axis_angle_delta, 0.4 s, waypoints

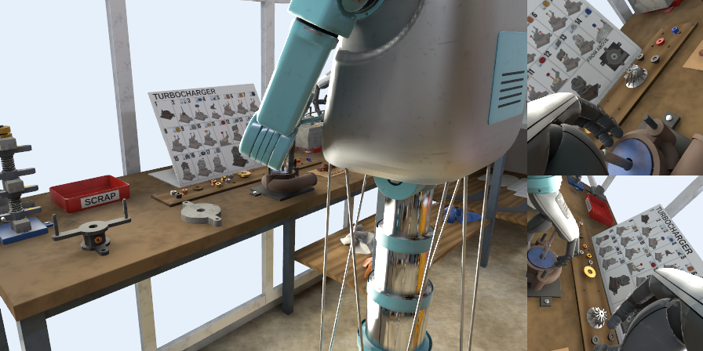R 404 -216 202, 0 0 -100, 71 70 0, 11, tips 15 29 124, 15 65 125, 6 44 75. L 387 -6 75, -2 -2 -100, -96 27 1, 59, tips 15 -9 125, 24 -84 126, 6 -83 126. Base. Camera -413 838 406, 69 -66 -30, -69 -72 0

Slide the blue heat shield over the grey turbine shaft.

right gripper: 1.1; thumb: 0.0 0.1 0.0; index: 0.0 -0.1 0.0; middle: 0.0 0.0 -0.1
left position: 0.0 0.0 0.4; gripper: 6.6; thumb: 0.0 0.3 0.0; index: 0.0 -0.3 0.0; middle: 0.0 -0.4 0.0
base: 0.0 0.0 0.0
